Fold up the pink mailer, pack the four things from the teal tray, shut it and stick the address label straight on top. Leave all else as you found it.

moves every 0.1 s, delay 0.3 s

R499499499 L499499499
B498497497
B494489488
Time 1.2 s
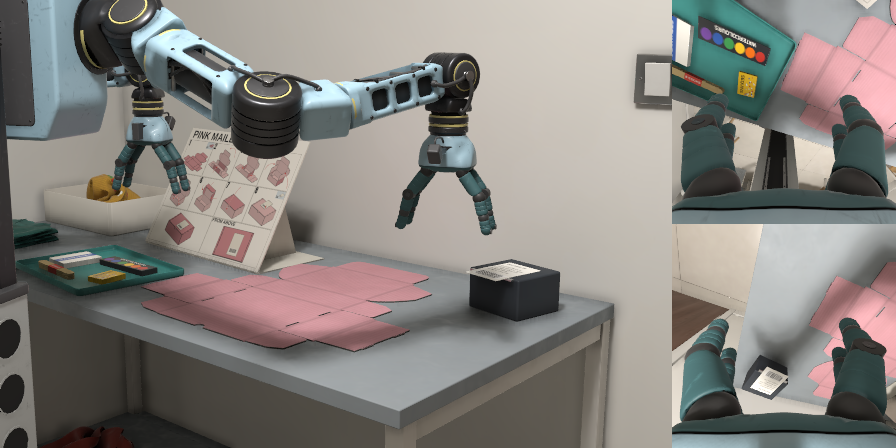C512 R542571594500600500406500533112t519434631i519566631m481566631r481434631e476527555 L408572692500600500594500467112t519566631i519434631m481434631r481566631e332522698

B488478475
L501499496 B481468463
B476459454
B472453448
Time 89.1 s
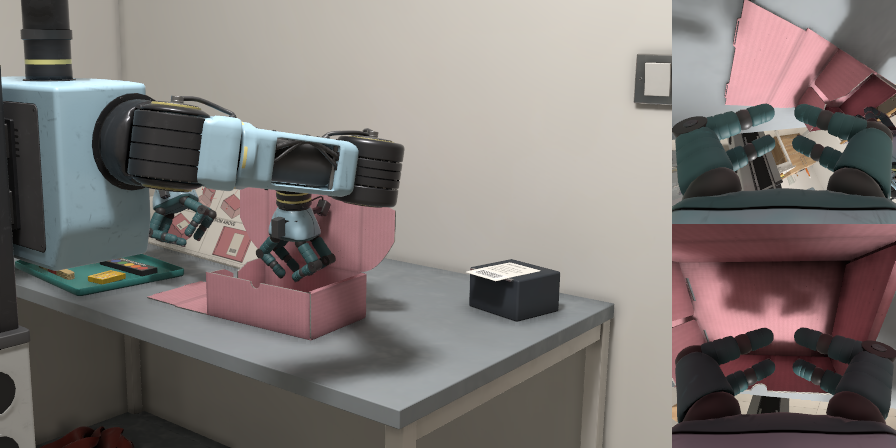C512 R483605632501600510581505441017t519483609i519517609m481517609r481483609e510546555 L428601675530584456590459483016t519517609i519484609m481483609r481517609e344558663

L493528504521515500500
L495517502513509499500
hold
L500502499502502500500
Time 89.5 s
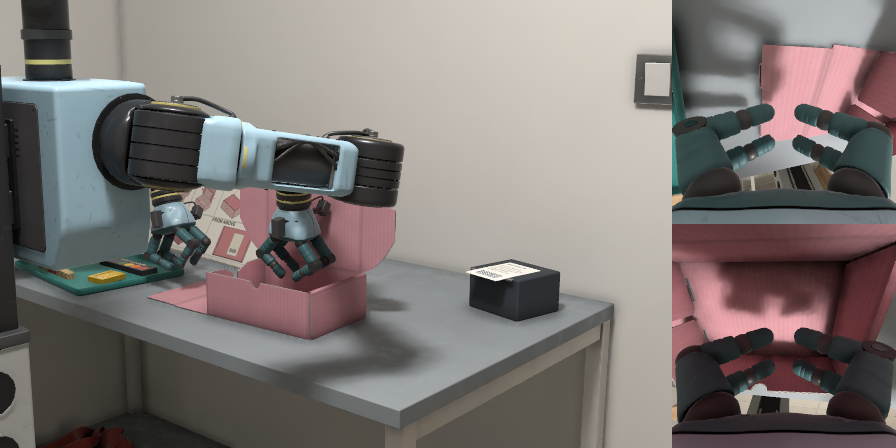C512 R483605632501600510581505441017t519483609i519517609m481517609r481483609e510546555 L425614678522595478581470450017t519517609i519484609m481483609r481517609e342559662

hold
L500500499
hold
hold
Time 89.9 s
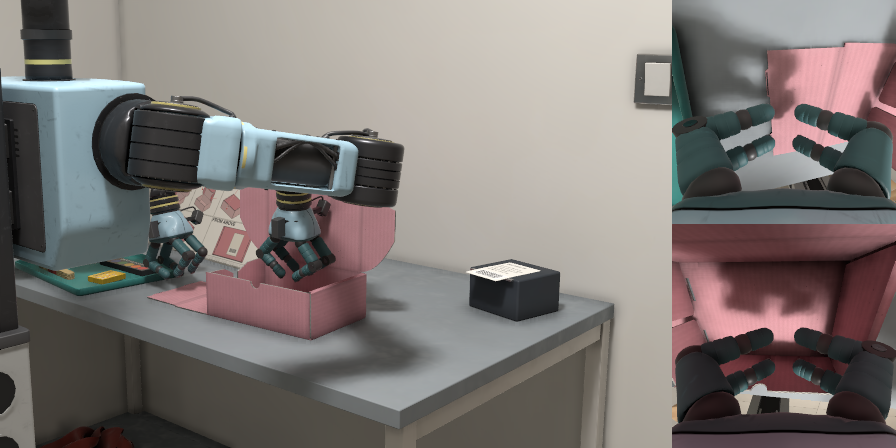C512 R483605632501600510581505441017t519483609i519517609m481517609r481483609e510546555 L424617679521597485578474443017t519517609i519484609m481483609r481517609e340559661

hold
R500499497 L500499498
hold
hold
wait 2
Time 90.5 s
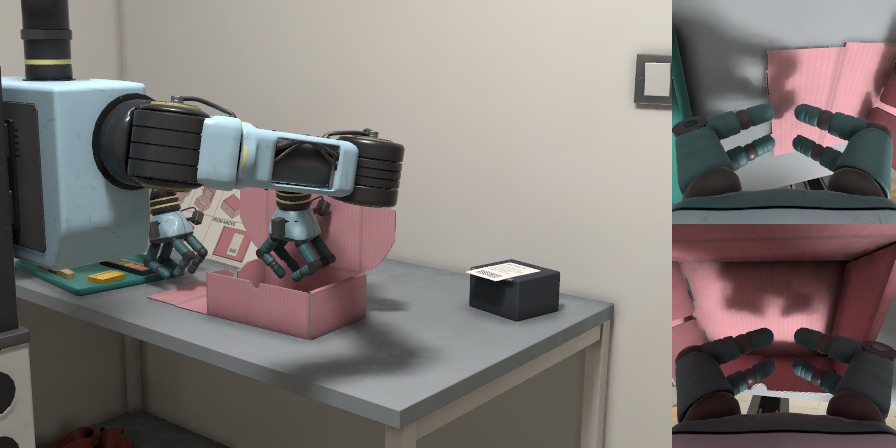C512 R483605631501600510581505441017t519483609i519517609m481517609r481483609e510546555 L424617679521597485578474443017t519517609i519484609m481483609r481517609e340559662

R500515498 L499507498
R499530498 L498514497501499500500
R499543498 L497516496
R498545498 L498513497
R499539498501499500500 L499510498
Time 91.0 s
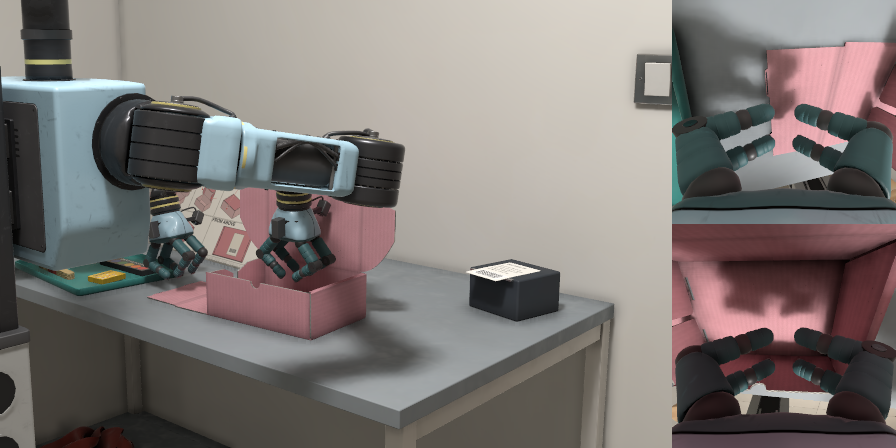C512 R483606631501600510581505441017t519483609i519517609m481517609r481483609e510546555 L424618679521597485578474443017t519517609i519484609m481483609r481517609e340559661

R499529498 L500508498
R499520498 L503505496
R500515498 L505502494
L506501494
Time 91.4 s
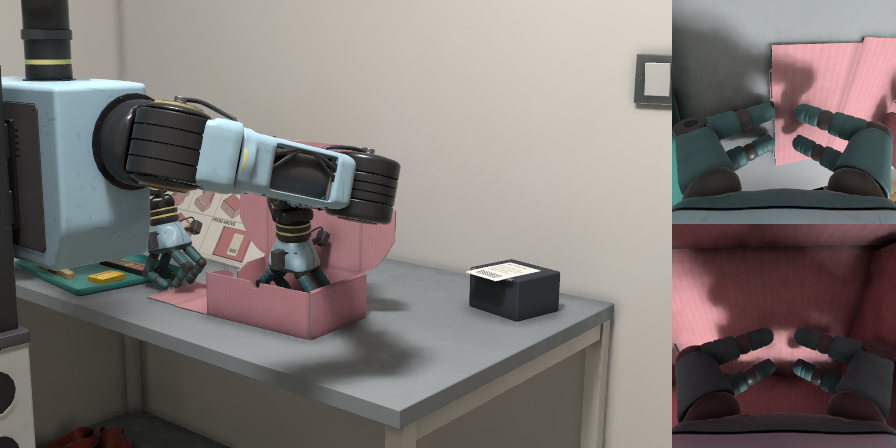C512 R482620631501600510581505441017t519483609i519517609m481517609r481483609e509552555 L423623678521597485578475443017t519517609i519484609m481483609r481517609e340560661

R499508499 L506500495i500499500
Rm500501503 L506498495
Rm500502504r500500502 L505494495i500501500
R500507498m500502505r500500503 L505492496m500502500
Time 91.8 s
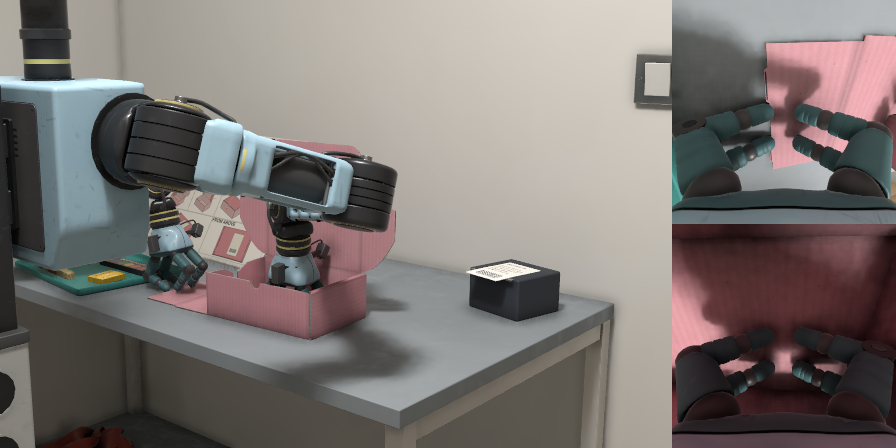C512 R482624631501599510581505442017t519483609i519517609m481516606r481483608e508554555 L424624677521597486578475443017t519517609i519483609m481483609r481517609e341561661

Rm500503506 L504490496m500504500
L505488496i500504499m500505499
Ri500500501m500503507r500499504 L505487495i500505498m500506498
L507484495499500499500i500506497m500507497
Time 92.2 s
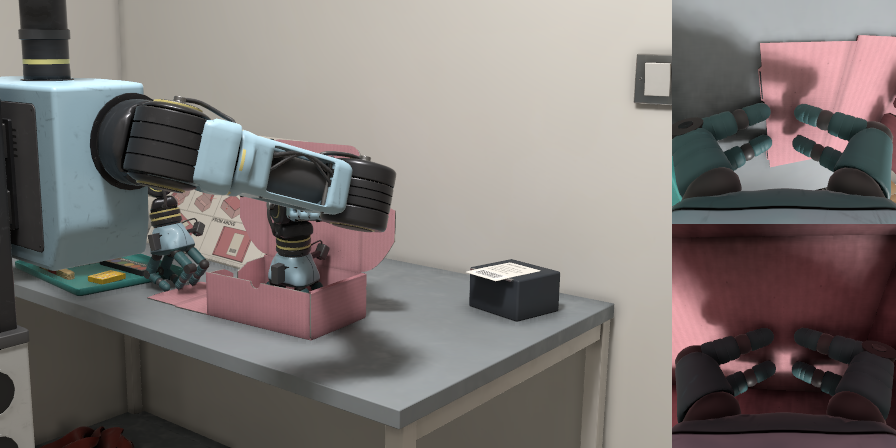C512 R482624631501600510581505442017t519483609i519517609m481516606r481484607e508554555 L425623677521597486578475443020t519517609i519480610m481480610r481517609e341561661

Rm500503508 L508483493498500498500i500507497m500508497
Rm500504508r500498504 L510481492497500496500i500508496m500509496
L512481491496500495500i500509496
L514482489496500494500i500509496m500510496
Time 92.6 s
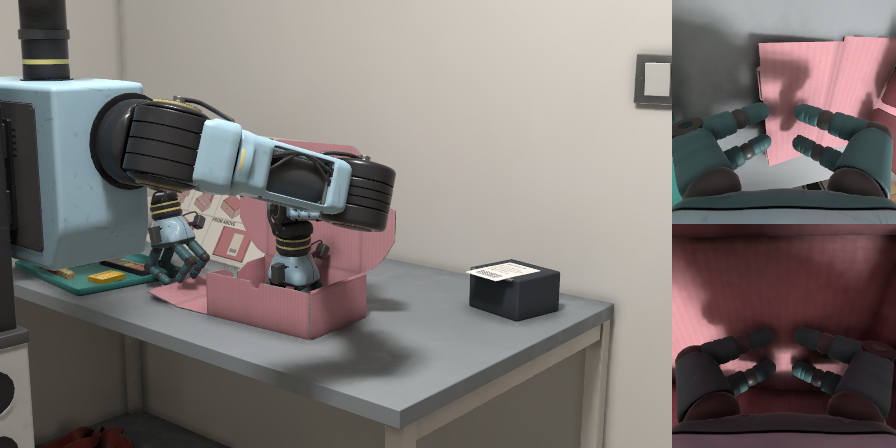C512 R482624631500600510581505442017t519483609i519517609m481516607r481484608e508554555 L425619676521597486578475443021t519517609i519479611m481479611r481517609e341560661

Rm500505508 L516484488496500494500i500509496m500510496
L516487488496500494500
Rr500497503 L514492489496500495500
Rm500506508 L505500496499500499500i500502501m500503501
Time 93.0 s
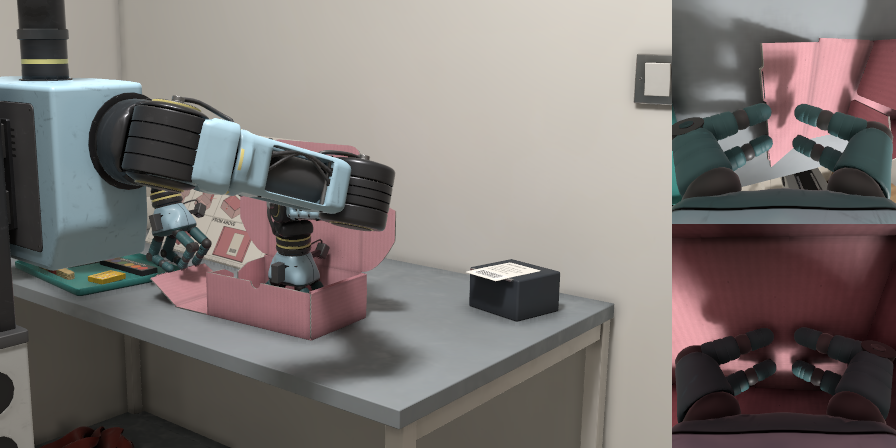C512 R482624631500600509581505442017t519483609i519517610m481516608r481484609e508554555 L427612675525595482577469444018t519517609i519482609m481482609r481517609e341559662

L495509503502500502500t500506500i500493503m500494504r500506500
Rm500507509 L489515508504500505500t500507500i500488504m500489505r500507500
Rm500508509 L487520509504500507500i500485505m500487506
L487525509504499506500i500487504m500488505
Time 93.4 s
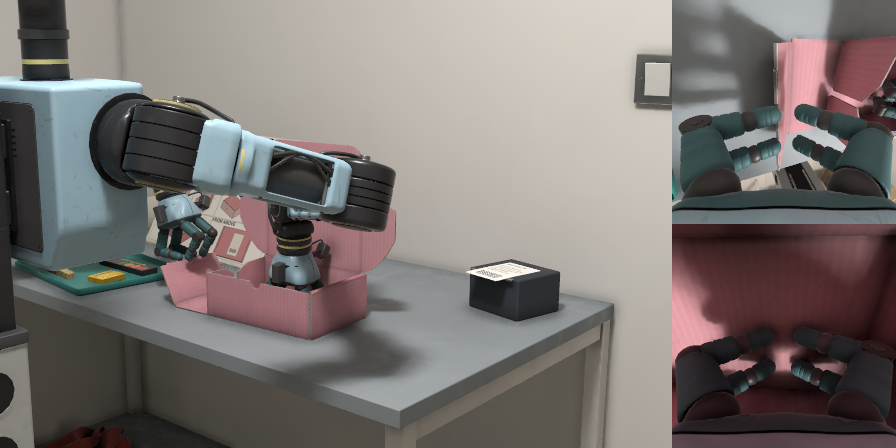C512 R482624631500600509581505442017t519483609i519517610m481515608r481483609e508554555 L431608672530593479575464445010t519517609i519490604m481490604r481517609e342559662

Rm500509509 L487529510i500493502m500492503
L489528508502499502500i500499500m500496501
Rm500510510 L494524504502500502500m500500499
L501516498m500502499
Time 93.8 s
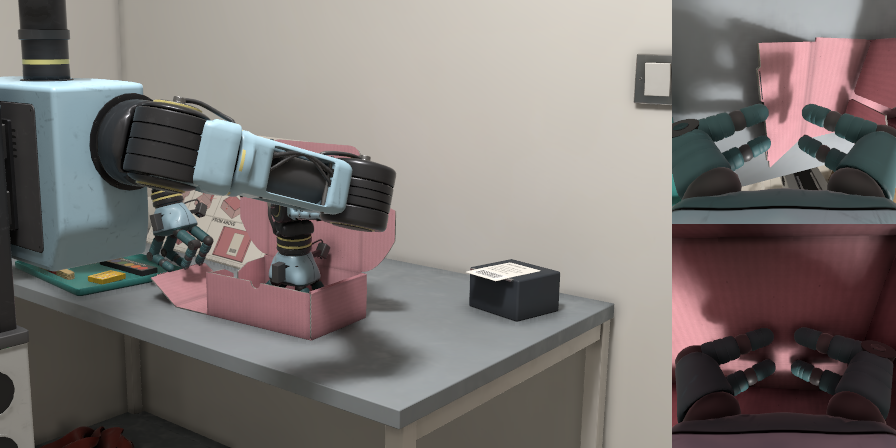C512 R482624631500600509581505442017t519483609i519517610m481515608r481483609e508554555 L427614675524596483577471444030t519523609i519477609m481478609r481523609e341559662

Rm500511510 L507508495
L509502494500500500500
Rm500512510 L509499493499500498500
L509495493497500496500
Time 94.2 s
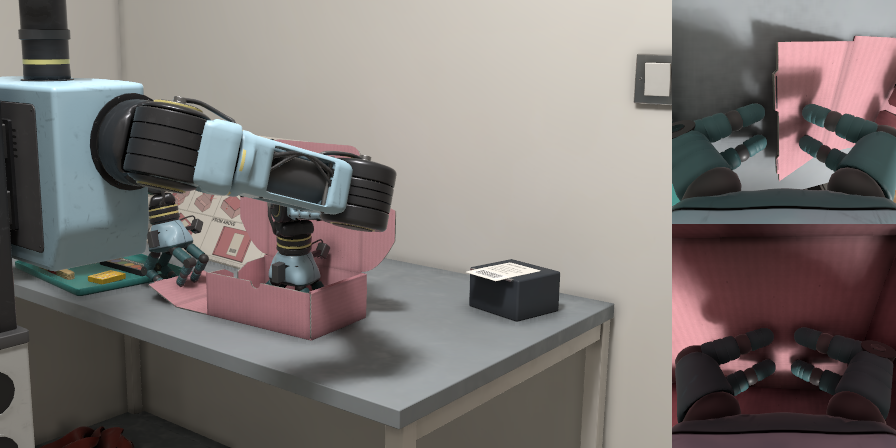C512 R482624631500600509581505442017t519483609i519517610m481515608r481483609e508554555 L424622677522596485578474444032t519524609i519476609m481475610r481523609e341561661

Rm500513510 L508492494495500493500t500495500i500505500m500504500r500495500
L505488496492500489500
L504485497489500486500t500495500i500505500m500505500r500495500
Rm500514511 L506481495487500483500t500495500i500505500m500505500r500495500
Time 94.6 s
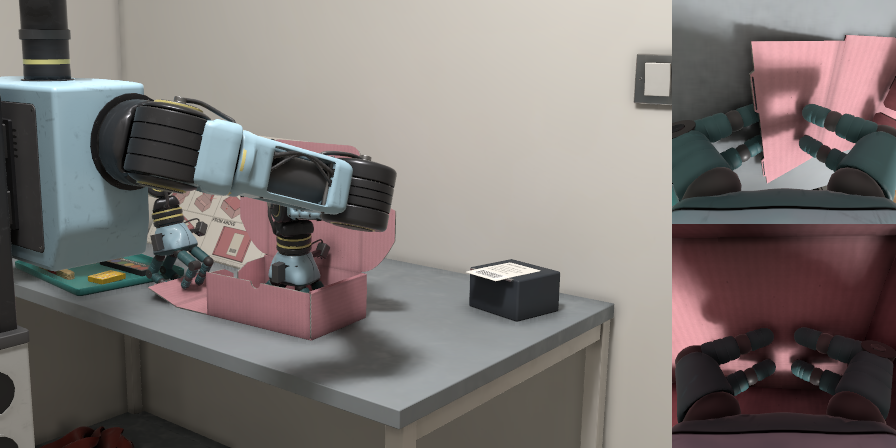C512 R482624631500600509581505442017t519483609i519517610m481515608r481484609e508554555 L427622675523596484578472444032t519524609i519476609m481476610r481523609e342562661

L509478494487500482500t500495500i500505500m500505500r500495500
Rr500497503 L509482494491500486500t500495500i500505500m500505500r500495500
Rm500515511 Lt500495500i500505500m500505500r500495500
Rr500496502 L503496498498500497500t500495500i500499500m500506500r500495500
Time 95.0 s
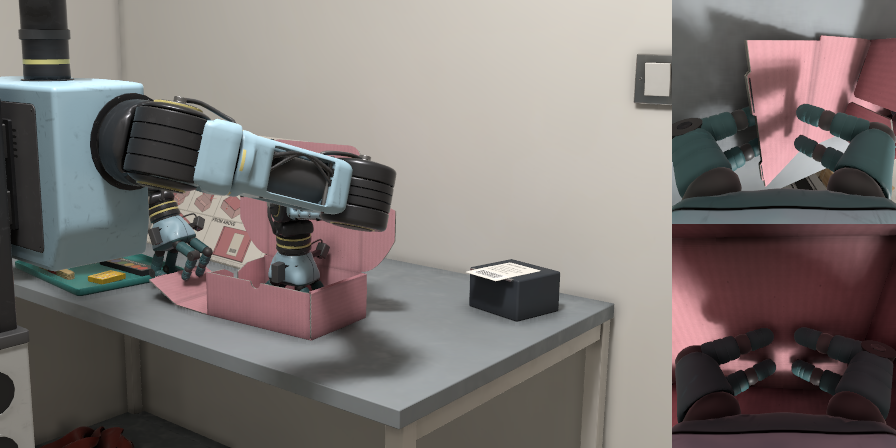C512 R482624631500600509581505442017t519483609i519517610m481515608r481484609e508554555 L429618673536589474573455448020t519517609i519481609m481481610r481518609e338561660

Lt500495500m500506499r500495500
Rm500516511 Lt500495500m500500499r500495500
Lt500495500r500495500
Lt500496500r500495500
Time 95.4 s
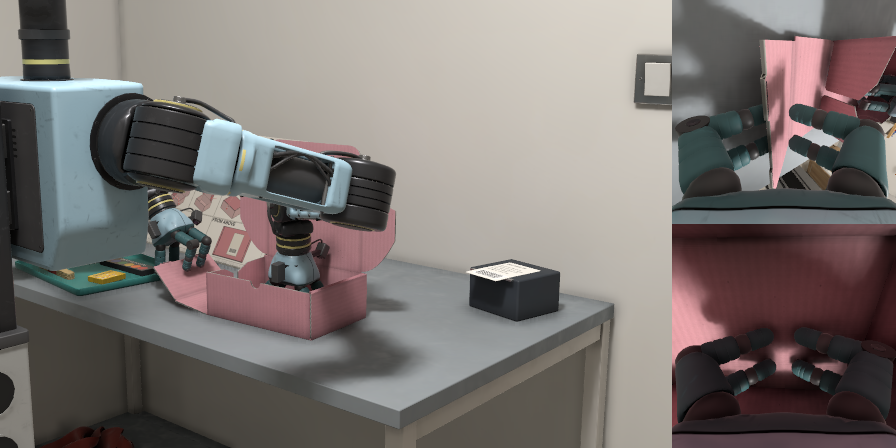C512 R482624631500600509581505442017t519483609i519517610m481515608r481484609e508554555 L431613672547582467566443452010t519511609i519485609m481486610r481512609e336560659

Lt500499499i500503499m500504499r500499499
Rm500517511 Lt500497496i500509494m500510494r500495494
Lt500494493i500515489m500516489r500490490
L502500500t500491491i500516487m500517486r500487487
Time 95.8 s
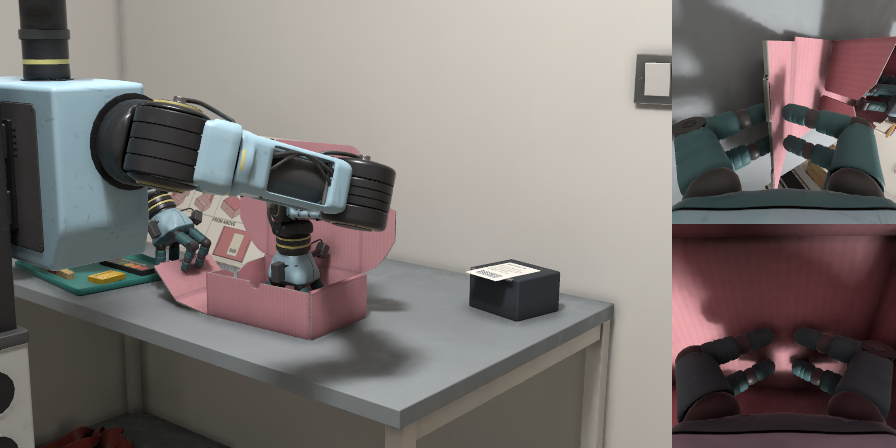C512 R482624631501600509581505442017t519483609i519517610m481516608r481483609e508554555 L431613672547582467566443452006t519505609i519483609m481486609r481506609e336560659

Lt500492493i500511491r500488490
Li500510493m500514488
Rr500497501
Rm500517511
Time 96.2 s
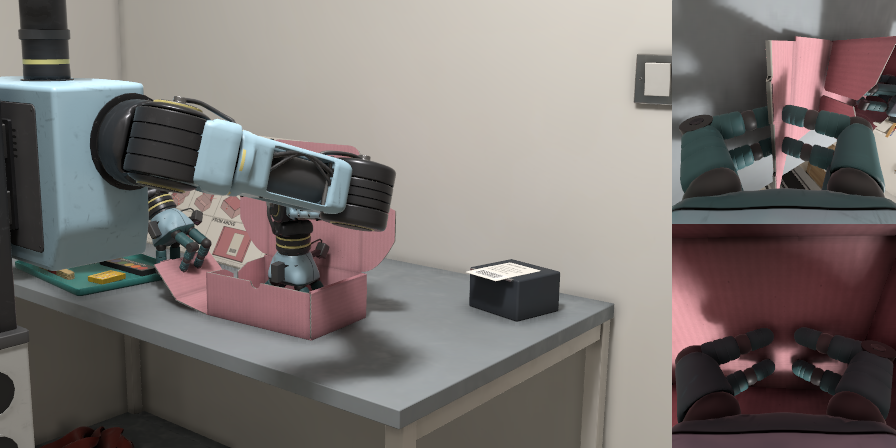C512 R482624631501600509581505442017t519483609i519517610m481516608r481483609e508554555 L432613672547582467566442452000t519504607i519490605m481491608r481504606e336561659

Rr500498501 Li500510492
hold
L503494499501500503500
Rr500499501 L508483495504500506500
Rr500500501 L513474492507500510500
Rm500517511 L517468489511500514500
Rm500517511 L520468487513499517500
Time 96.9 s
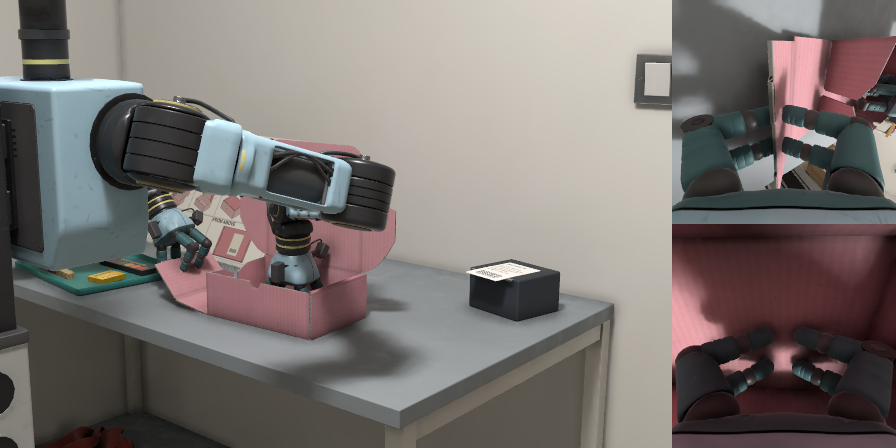C512 R482624631501600509581505442017t519483609i519517610m481516608r481482609e508554556 L432613671547582467566443452000t519504607i519490605m481491608r481504606e337561659

L522469485513499518500
L525471483513499518500
Rr500500501 L527474481513499518500
Rr500501500 L530479479514500518500
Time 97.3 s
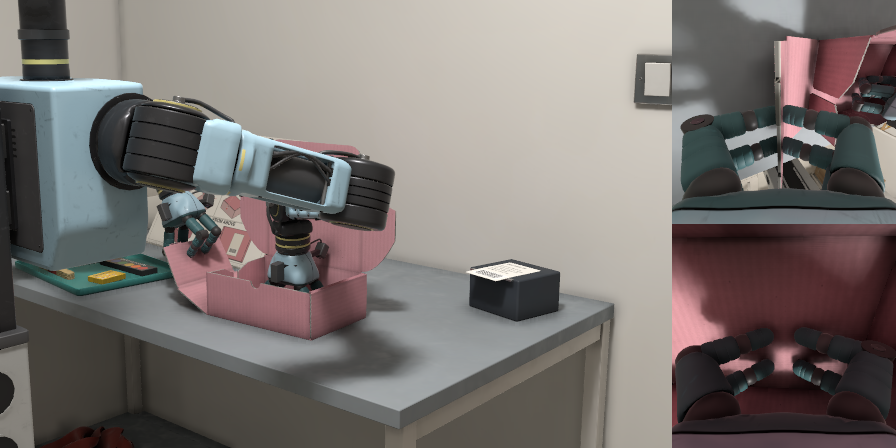C512 R482624631501600509581505442017t519483609i519517610m481516608r481482610e508554556 L436604668535590475573457446000t519504606i519491605m481491607r481504606e343559663

L531483478514500519500
L530488479514499519500e565483500
L528492481514499518500e560478497
L521495486512499514500e546479496
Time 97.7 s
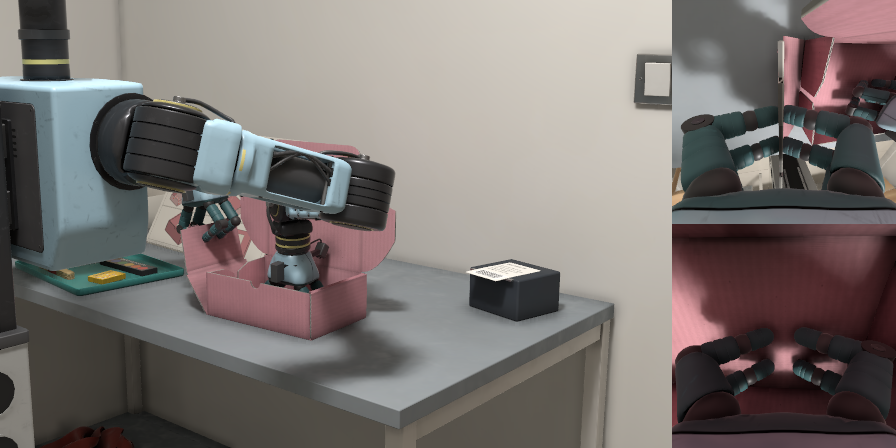C512 R482624631501600509581505442017t519483609i519517610m481517608r481482610e507554556 L444596663516598489579481442000t519504607i519491605m481491607r481504606e361559666

Le528485497
L506499497504500504500t500493494i500509494m500514488
hold
Rm500516511
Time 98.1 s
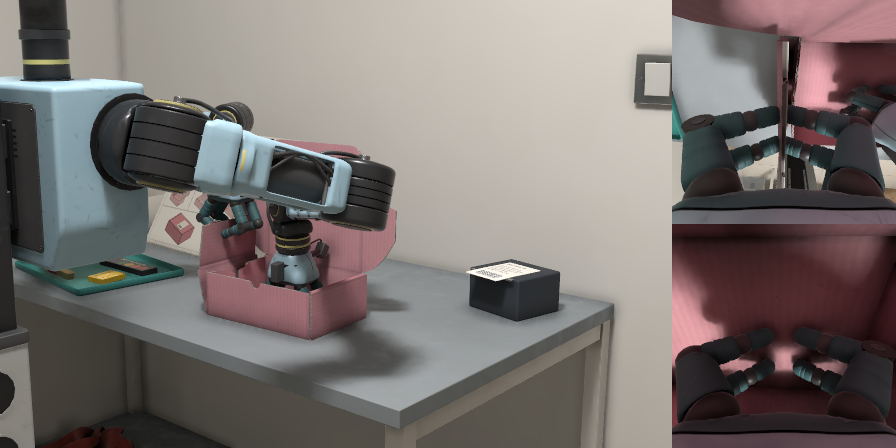C512 R482624631501600509581505442017t519483609i519517610m481517608r481483609e507554556 L452593657495600503581506441000t519504607i519491605m481491607r481504606e380553666

hold
Rm500515511 Lt500494495i500506496m500511491r500491492
L500499499500500500500t500498498i500502498m500504497r500497497
L498499501499500499500t500501500i500499500m500499500r500501500e494495503
Rm500515511 L496499502499500498500t500503500i500497500m500497500r500503500e489493505
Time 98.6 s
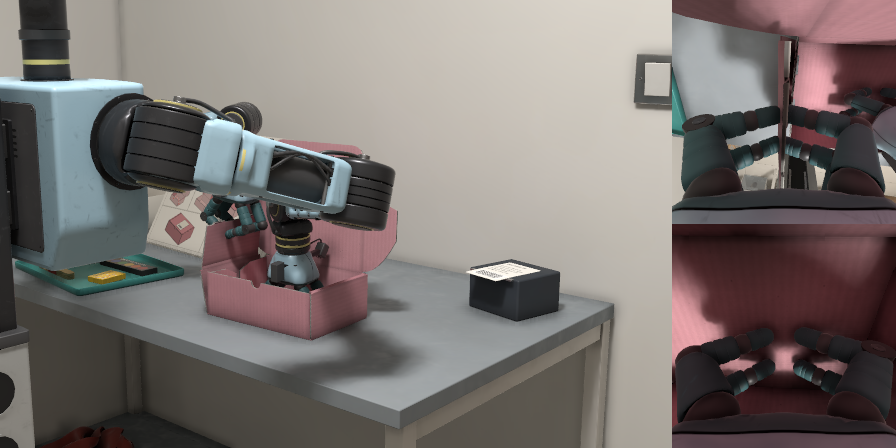C512 R482624631501600509581504442017t519483609i519517610m481517608r481483609e508554556 L453593657493600506581509442000t519504607i519491605m481491607r481504606e383551666

L494499504498500496500t500501500i500499500m500499500r500501500e485492506
Rr500500499 L492500505497500495500t500502499i500498499m500498499r500502499
L491500506495500494500t500511500i500491501m500491500r500511500
L491501506494500493500t500513501i500488503m500487500r500513501
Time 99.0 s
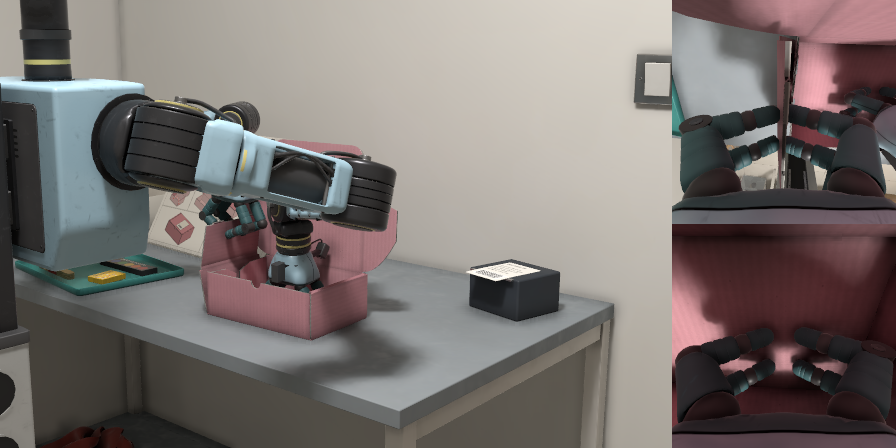C512 R482624631501600509581505442017t519483609i519517610m481516608r481483609e508554556 L453593657494600505581507442001t519506608i519489605m481489608r481506607e381550666

L490502507494500492500m500490501r500512502
L490502508493500491500t500505501i500493503m500495501
Rr500500501 L489502508493500491500t500506502i500493505m500496503r500508502
L489502508494500492500t500507503i500491507m500495504r500508503
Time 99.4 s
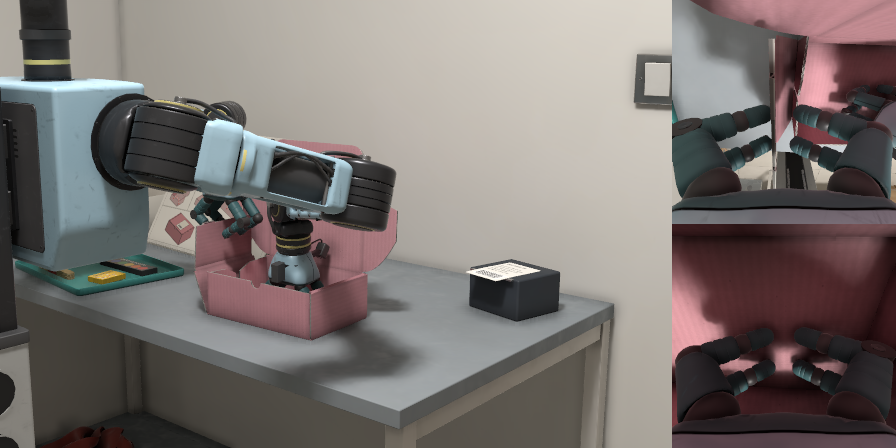C512 R482624631501600509581505442017t519483609i519517610m481516608r481483609e508554556 L449593659502600499581498442021t519517608i519480607m481479608r481516608e374550668

L490503507494500492500i500496503
L491503507494500492500i500500499m500496503
L491503507494500492500m500499501
L490503507495500493500
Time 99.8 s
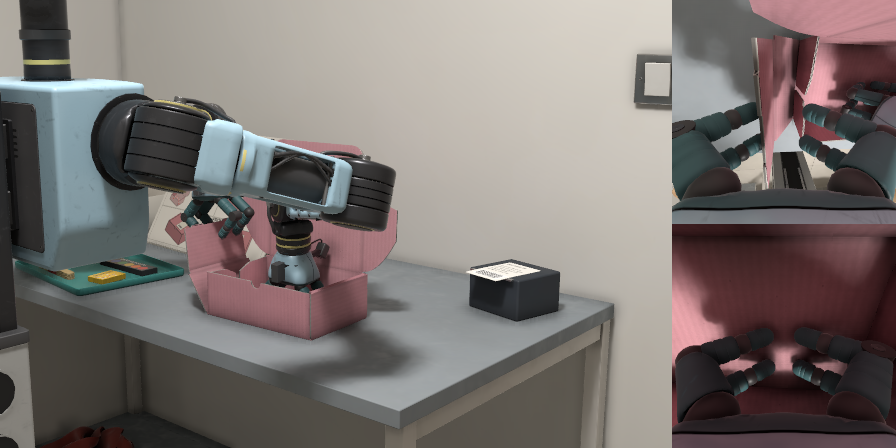C512 R482624631501600509581505442017t519483609i519517610m481516608r481483609e508554556 L446594662512599492580485442037t519525611i519472613m481473611r481525610e365551668

L490503507495500493500t500507505i500493505m500490507r500508506
L490503507495500493500t500508506i500492506m500494504
L490502507494500492500t500507505m500495503r500507505
L490501507494500493500
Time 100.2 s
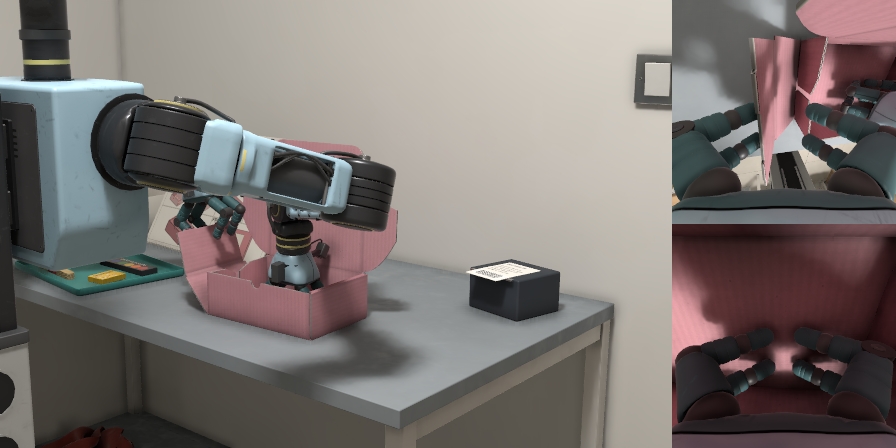C512 R482624631501600509581505442017t519483609i519517610m481516608r481483609e508554556 L443595664521597485578474443038t519527611i519473611m481471613r481527611e357552668

L490500507495500493500t500505506i500493508m500494507r500507508
L490499508495500493500t500506507
L489498508495500493500
L488494509496500494500t500502503
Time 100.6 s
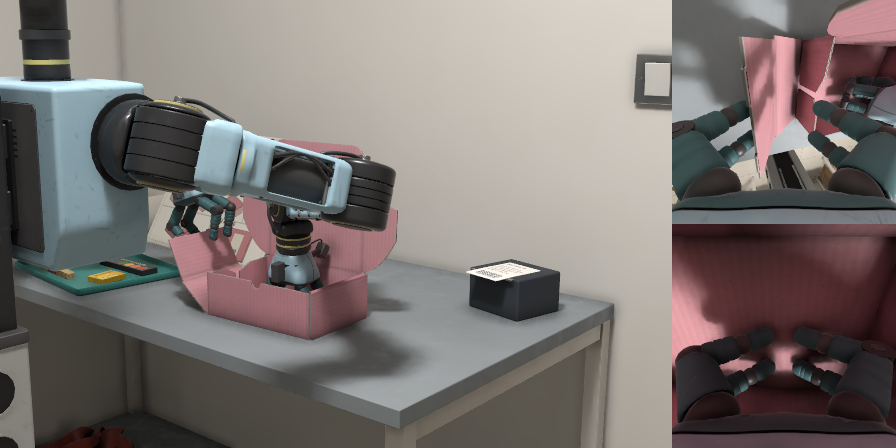C512 R482624631501600509581505442017t519483609i519517610m481516608r481483609e508554556 L439596666529593479576464445053t519535618i519465617m481465617r481535617e349552667

L486490510496500494500t500503505i500495507m500495507r500505507
L484489510497500494500t500503506i500495507m500495507r500505507
L481491512498500494500t500504506
L472498514501500493500
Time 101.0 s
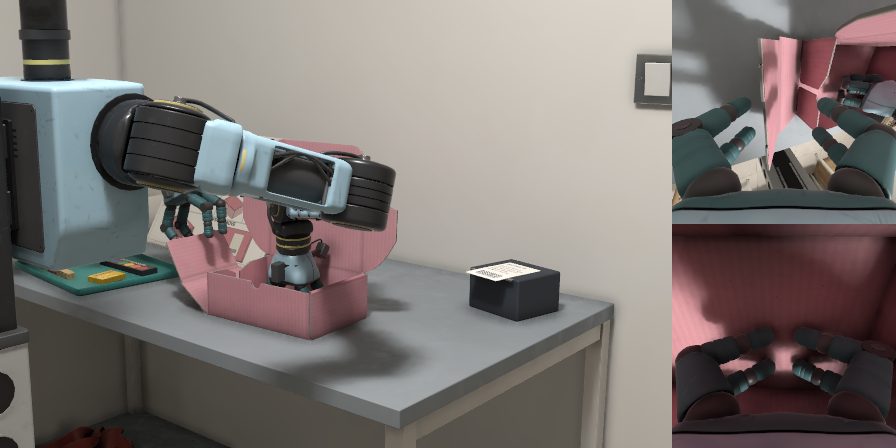C512 R482624631501600509581505442017t519483609i519517610m481516608r481483609e508554556 L436594669536590474573455447065t519541625i519459624m481459624r481541625e342551665

L464505518504500492500
L459510519506500492500
L461511518506501492500
L473507512
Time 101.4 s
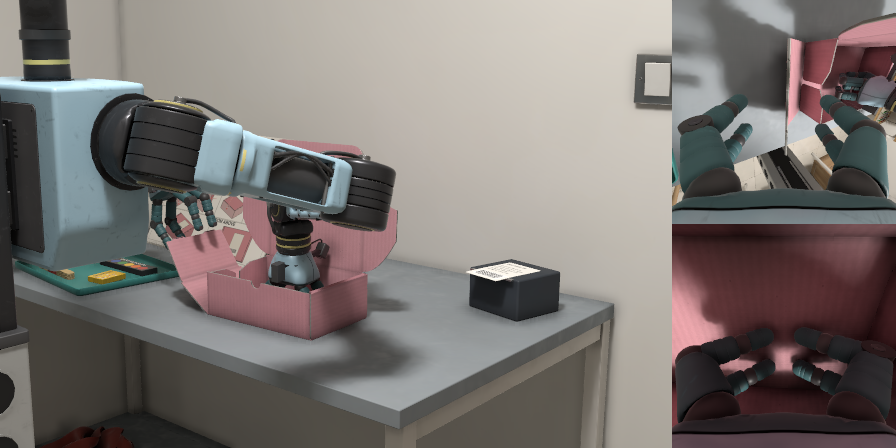C512 R482624631501600509581505442017t519483609i519517610m481516608r481483609e508554556 L428592673544586473569449448074t519545631i519455631m481454631r481546631e334548663

hold
L496501502501500499500
hold
hold
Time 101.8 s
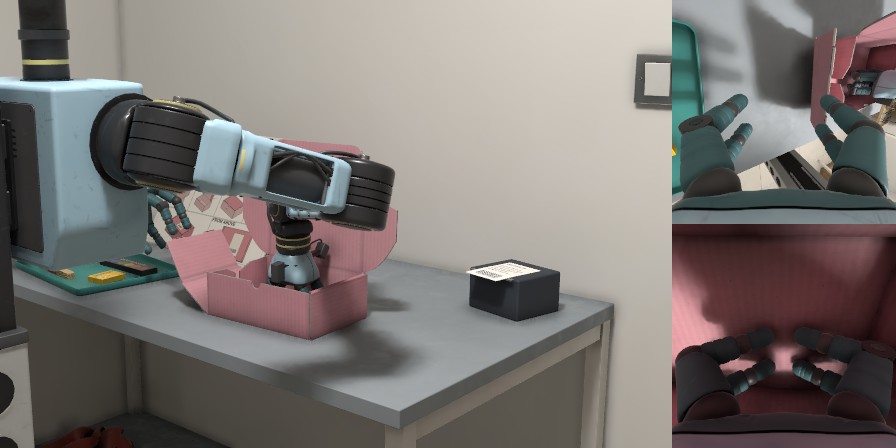C512 R482624631501600509581505442017t519483609i519517610m481516608r481483609e508554556 L417595679550584478564447445075t519545631i519455631m481454631r481546631e322541657

hold
L506513498500501501500
L512523495500502502500
L523517487
L532502478t500502500i500498500m500498500r500502500
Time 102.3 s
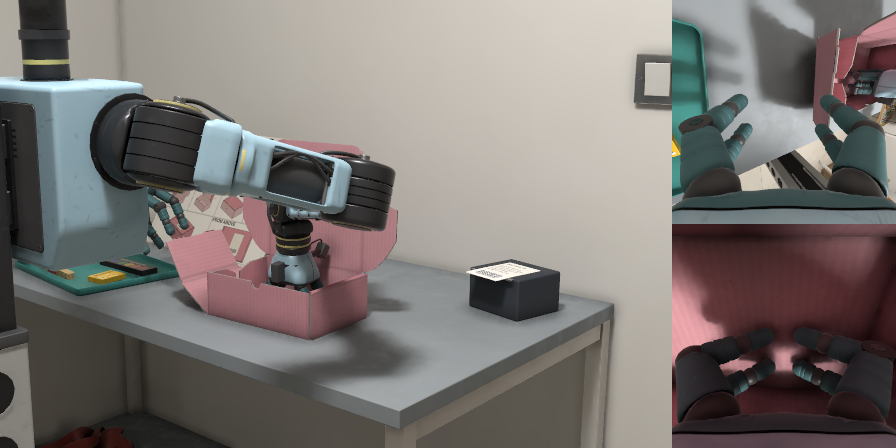C512 R482624631501600509581505442017t519483609i519517610m481516608r481483609e508554556 L416595679551583479564447444075t519545631i519455631m481454631r481546631e321540656

L539488471501500501500
L542482468502500502500
Rr500500499 L544485466502500502500
L545491466502500502500i500502500m500502500r500499500
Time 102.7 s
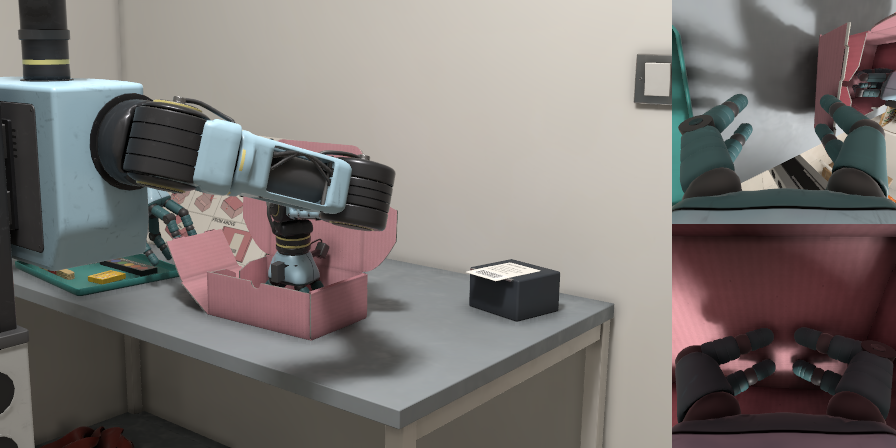C512 R482624631501600509581504442017t519483609i519517610m481516608r481483609e508554555 L422600676549584477564448443075t519546631i519454631m481454631r481546631e326545658

L545500465t500500499i500501500m500501500e540516512
L544507466501499501500t500496498i500505496m500505496r500496496e540518509
Rr500500501 L538512470502499501500t500496497i500505495m500506494r500495495e537516506
L532514475502499502500t500494493i500505493m500505493r500495493
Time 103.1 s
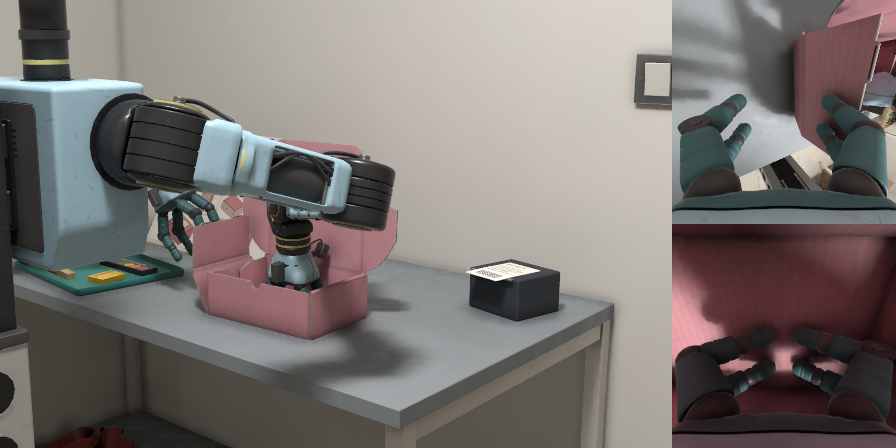C512 R482624631501600509581504442017t519483609i519517610m481516608r481483609e508554556 L436596666547586479565450442078t519547632i519453631m481453631r481547631e336550663

L525514481503499504500t500489499i500515500m500515500r500486500
L520513485504499505500t500481496i500527495m500527495r500475495
L517512488505499506500t500482495i500528492m500528492r500475493
L514512490506499507500t500492496i500514494m500513494r500487495
